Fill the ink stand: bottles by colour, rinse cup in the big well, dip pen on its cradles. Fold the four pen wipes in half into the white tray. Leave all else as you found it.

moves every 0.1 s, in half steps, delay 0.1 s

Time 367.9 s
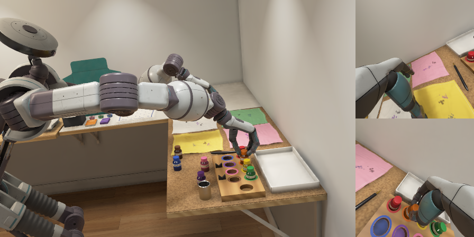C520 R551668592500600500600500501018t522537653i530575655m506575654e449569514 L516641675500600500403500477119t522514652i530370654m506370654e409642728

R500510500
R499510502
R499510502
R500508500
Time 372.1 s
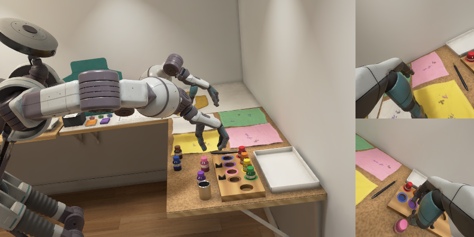C520 R518660595501600500600499502043t521526654i530589655m505590654e439562500 L516641675500600500403500477119t522514652i530370654m506370654e409642728

R459534503
R479542504e505524498
R492544503
R500538500
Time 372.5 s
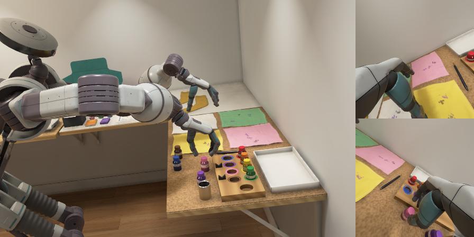C520 R509666596500600500600500502043t521526654i530589655m505590654e438564498 L516641675500600500403500477119t522514652i530370654m506370654e409642728

R500532500
R500520500
R500514500
R500508500
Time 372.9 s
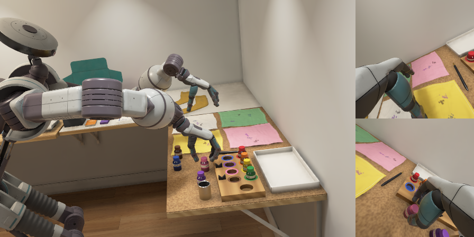C520 R509672596500600500600500502043t521526654i530589655m505590654e439567499 L516641675500600500403500477119t522514652i530370654m506370654e409642728

hold
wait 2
Rt500506500i500496500m500497500
Rt500508500i500494500m500495500
hold
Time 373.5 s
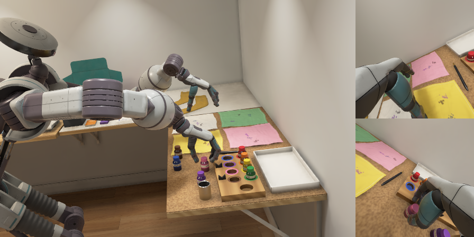C520 R509673596500600500600500502043t521526654i530589655m505590654e440568499 L516641675500600500403500477119t522514652i530370654m506370654e409642728

R502500501t500506500i500494500m500495500
Rt500505500i500494500m500495500
Rt500505500i500494500m500495500
Rt500502500i500494500m500495500
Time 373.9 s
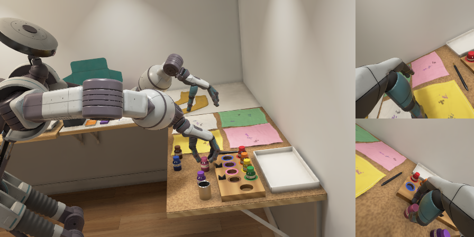C520 R509673596500600500600500502027t521535654i530581655m505583654e440568499 L516641675500600500403500477119t522514652i530370654m506370654e409642728

Rt500499500i500497500m500495500
Ri500499499m500495500
Rt500500499m500495500
Rm500495500
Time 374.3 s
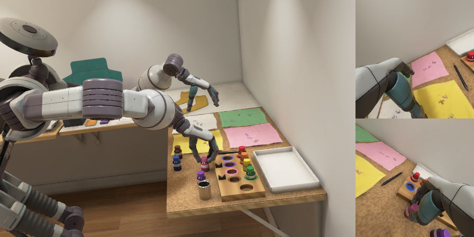C520 R509673596500600500600500502022t521535654i530577655m505577655e440568499 L516641675500600500403500477119t522514652i530370654m506370654e409642728

Rm500495500
Rt501507499i500498500m501500499
Rt501512498i500496499m501499499
Rt501515497i500493499m501498498
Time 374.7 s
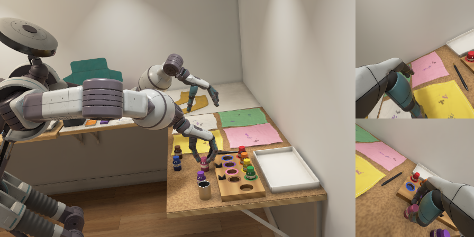C520 R509673596500600500600500502021t521534653i530577654m505574655e440568499 L516641675500600500403500477119t522514652i530370654m506370654e409642728

Rt500511497i500494498m500496498
R500500500t500508498i500495498
hold
hold
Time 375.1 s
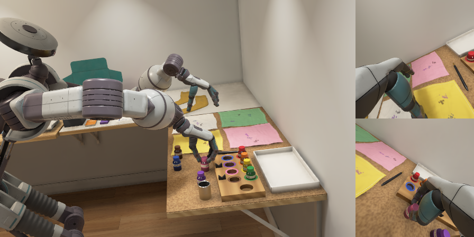C520 R509673596500600500600500502018t521537653i530577654m506575654e440568499 L516641675500600500403500477119t522514652i530370654m506370654e409642728

hold
hold
hold
hold
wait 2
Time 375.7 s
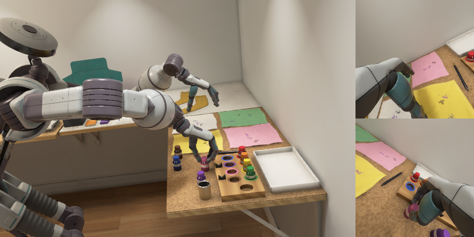C520 R509673596500600500600500502018t521537653i530577654m506575654e440568499 L516641675500600500403500477119t522514652i530370654m506370654e409642728

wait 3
R500492500
R500484500
R500470500
R498458499
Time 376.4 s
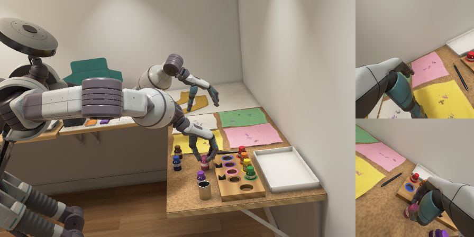C520 R509671596500600500600500502018t521537653i530577654m506575654e439567499 L516641675500600500403500477119t522514652i530370654m506370654e409642728

R500440500
R506432496t501509498i499494499
R524442480t501511497
R545460463i499493498m500495498
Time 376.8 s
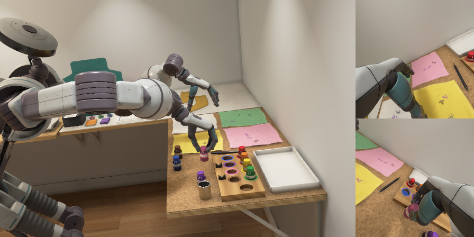C520 R510659596500600500600500502018t521537653i530577654m506575654e437562497 L516641675500600500403500477119t522514652i530370654m506370654e409642728

R562480451i500493498e487506481
R569492445e491512485
R569500445
R563498452
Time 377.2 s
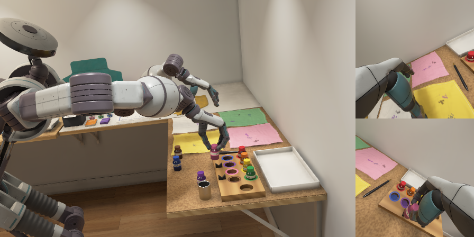C520 R520655587499600500600501502018t521537653i530577654m505575654e434562494 L516641675500600500403500477119t522514652i530370654m506370654e409642728

R555504457
R546510461
R532522473
R520532485
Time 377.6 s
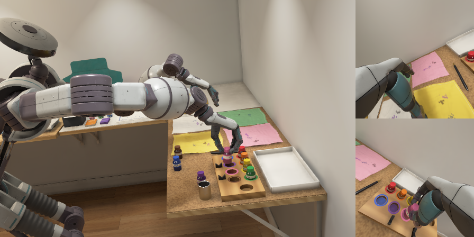C520 R533657577499600500600501502018t521538653i530577654m505575654e434563494 L516641675500600500403500477119t522514652i530370654m506370654e409642728

R510534493
R503530499
R500522500
R500514500
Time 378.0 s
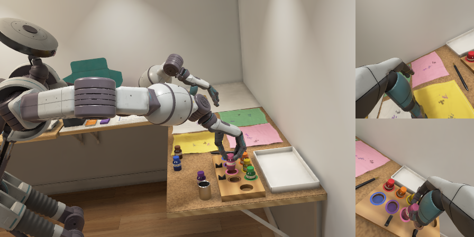C520 R535663576499600500600501502018t521538653i530577654m505575654e436565495 L516641675500600500403500477119t522514652i530370654m506370654e409642728

R500506500
hold
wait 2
R500502500
R502506501
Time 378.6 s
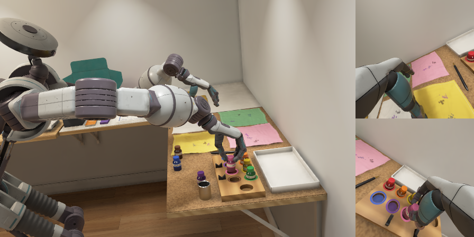C520 R535664576500600500600500502018t521538653i530577654m505575654e436566495 L516641675500600500403500477119t522514652i530370654m506370654e409642728

R502510501
R502510501
R499510502
R499510502
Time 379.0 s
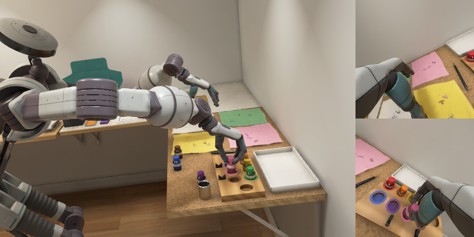C520 R535666576499600500600501502018t521538653i530577654m505575654e437566496 L516641675500600500403500477119t522514652i530370654m506370654e409642728

R500510500
R500510500
R500512500
R500512500
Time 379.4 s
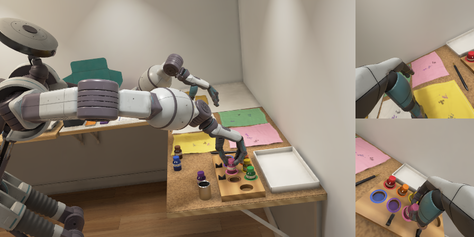C520 R535668576499600500600501502018t521538653i530577654m505575654e437567496 L516641675500600500403500477119t522514652i530370654m506370654e409642728

R500510500
R500510500
R500510500
R500508500
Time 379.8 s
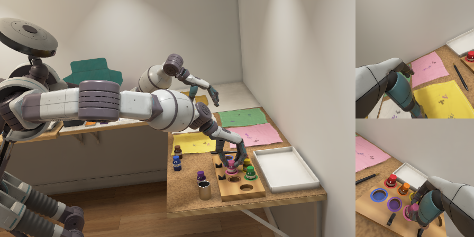C520 R535671576500600500600500502018t521538653i530577654m505575654e438568496 L516641675500600500403500477119t522514652i530370654m506370654e409642728

R500500500
hold
hold
hold
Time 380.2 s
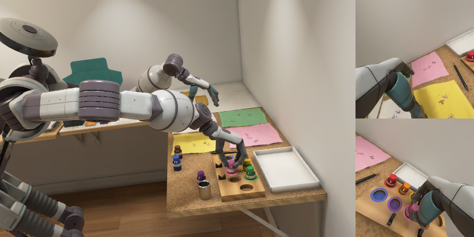C520 R535671576500600500600500502018t521537653i530577654m505575654e438568497 L516641675500600500403500477119t522514652i530370654m506370654e409642728

hold
hold
Rt500506499i500495499m501498500
Rt500501500i500499500m500499500
Rt500499500i500501500m500501500
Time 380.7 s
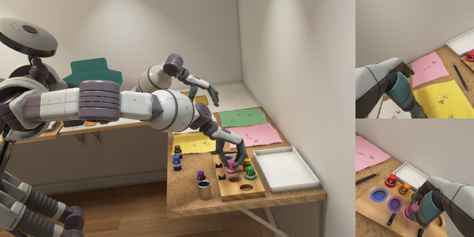C520 R535671576500600500600500502018t521537653i530577654m506575654e438568497 L516641675500600500403500477119t522514652i530370654m506370654e409642728

hold
Rt500500499i500501500m500502500
Rt500499500i500502500
Rt500496500i500505500m500505500
Rt500492500i500509500m500510500
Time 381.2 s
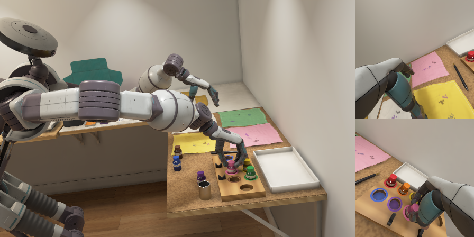C520 R535671576500600500600500502022t521535653i530578655m505577654e438568497 L516641675500600500403500477119t522514652i530370654m506370654e409642728

Rt500491500i500509500m500511500
Rt500495500
hold
hold
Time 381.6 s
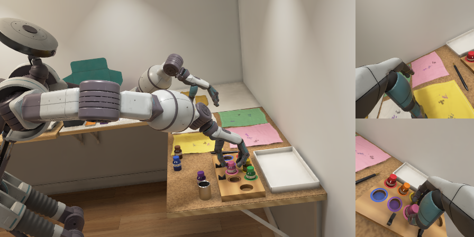C520 R535671576500600500600500502040t521527653i530588655m505587654e438568497 L516641675500600500403500477119t522514652i530370654m506370654e409642728

hold
hold
R498492499
R498484499
R500470500
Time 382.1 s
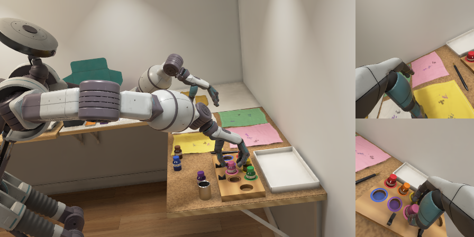C520 R535671576499600500600501502041t521527653i530589655m505588654e438568496 L516641675500600500403500477119t522514652i530370654m506370654e409642728

R498460499
R486452496
R471454491
R449470481
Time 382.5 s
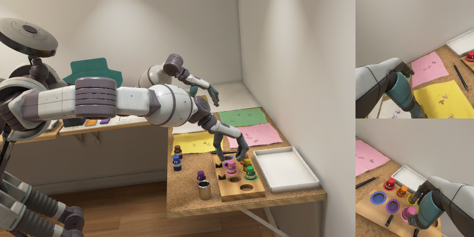C520 R535664576500600500600500502041t521527653i530589655m505588654e435565495 L516641675500600500403500477119t522514652i530370654m506370654e409642728

R428490474
R416502471
R418504472500498500500e446520440
R423506472
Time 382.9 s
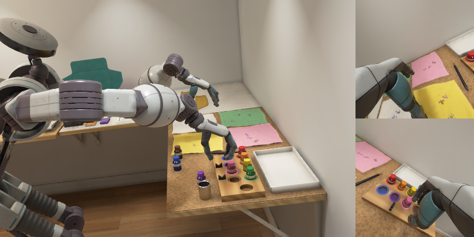C520 R521659571500600500600500502041t521527653i530589655m505588654e427564485 L516641675500600500403500477119t522514652i530370654m506370654e409642728

R430508475
R445518482
R460532486
R479542493
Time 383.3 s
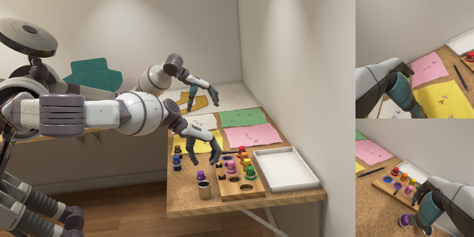C520 R507661566501600500600499503041t521527653i530589655m505588654e417568475 L516641675500600500403500477119t522514652i530370654m506370654e409642728

R493544497
R500538500
R500530500
R500522500
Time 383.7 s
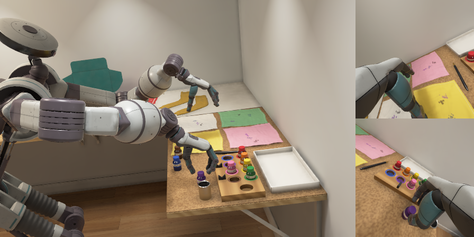C520 R504669565500600500600500503041t521527653i530589655m505588654e417571474 L516641675500600500403500477119t522514652i530370654m506370654e409642728

R500514500
hold
R500502500
hold
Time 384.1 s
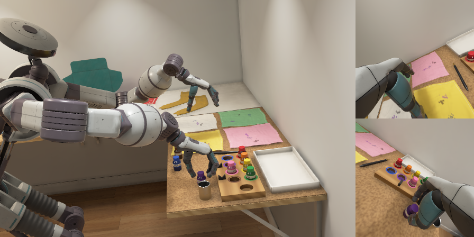C520 R504673565500600500600500503041t521527653i530589655m505588654e418572475 L516641675500600500403500477119t522514652i530370654m506370654e409642728

hold
R499500502t500504500i500497500m501497500
R500500504t500506500i500495500m501495500
Rm500495500
Rt500505500i500495500m500495500
Rt500504500i500495500m500495500
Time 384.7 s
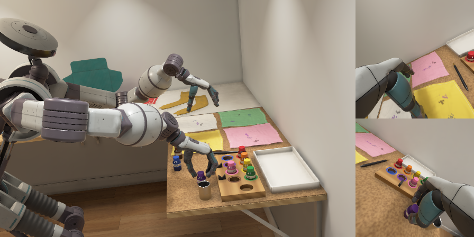C520 R504673566500600500600500503032t521531653i530584655m506584654e418572475 L516641675500600500403500477119t522514652i530370654m506370654e409642728

Rt500504500i500495500m500495500
Rt500504500i500495500m500495500
Rt500499500i500495500m500495500
Ri500495500m500495500
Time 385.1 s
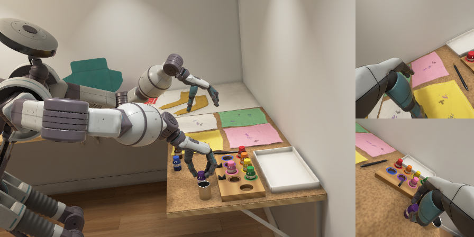C520 R504673566500600500600500503022t521536653i530579655m506578654e418572475 L516641675500600500403500477119t522514652i530370654m506370654e409642728

Ri499500500m500495500
Rm500495500
Rt500503500i500499500m500500499
Rt501508499i500495499m500500499
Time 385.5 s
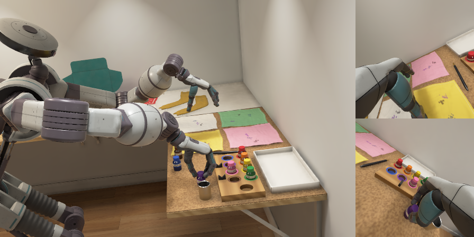C520 R504673566500600500600500503021t521533653i530576655m506574655e418572475 L516641675500600500403500477119t522514652i530370654m506370654e409642728

Rt501512497i500492498m500499498
Rt501510498i500494498m500497499
Rt500509498i500493498m500496499
hold
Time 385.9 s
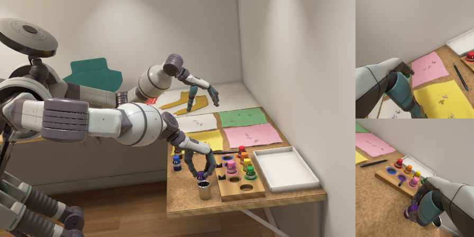C520 R504673566500600500600500503018t522536653i530575655m506574654e418572475 L516641675500600500403500477119t522514652i530370654m506370654e409642728

R500494500
R500486500
R500472500
R500460500
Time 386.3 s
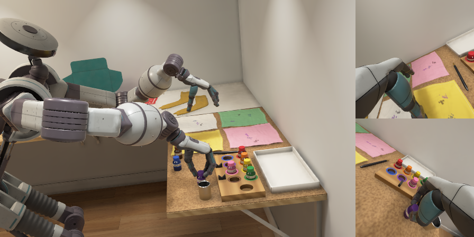C520 R504672566500600500600500503018t521535653i530574655m506573654e418571475 L516641675500600500403500477119t522514652i530370654m506370654e409642728

R500446500e486492492
R502438501t501510498
R511432509t501511497i499493498
R522436519t501512497i499492498m500496499
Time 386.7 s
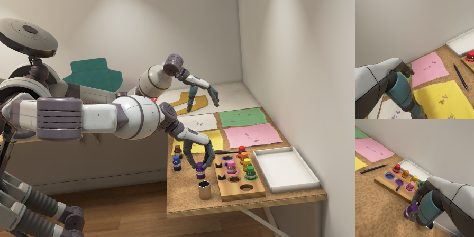C520 R504661566500600500600500503018t521535653i530574655m506573654e415569473 L516641675500600500403500477119t522514652i530370654m506370654e409642728

R541456536
R557480548m501496498
R565496556e563478564
R567500556e563488566
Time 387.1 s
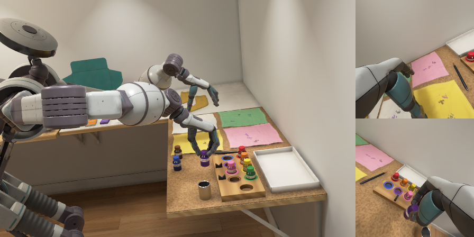C520 R511652572500600500600500503018t521536653i530575655m505573655e421563480 L516641675500600500403500477119t522514652i530370654m506370654e409642728

R566500554
R562500552
R558498550
R552504545
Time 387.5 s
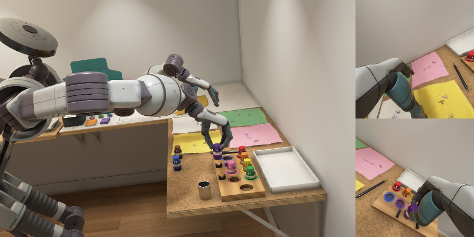C520 R525652583499600500600501503018t521536653i530575655m506574654e433560493 L516641675500600500403500477119t522514652i530370654m506370654e409642728

R543516535
R531530525
R517540512
R505540502
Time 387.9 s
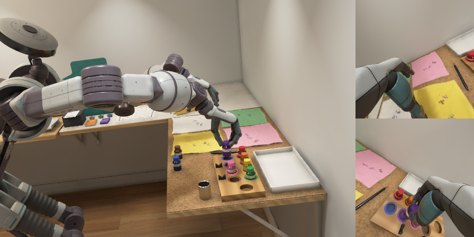C520 R534655591499600500600501503018t521536653i530575655m506574654e441560504 L516641675500600500403500477119t522514652i530370654m506370654e409642728

R500534500
R500526500
R500520500
R500514500
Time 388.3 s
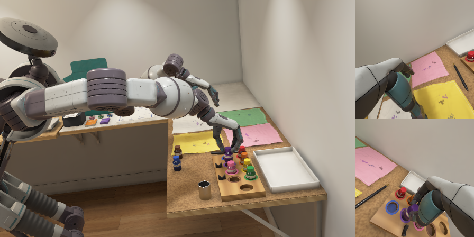C520 R535663592500600500600500503018t521536653i530575655m506574654e443563506 L516641675500600500403500477119t522514652i530370654m506370654e409642728

R500506500
hold
hold
hold
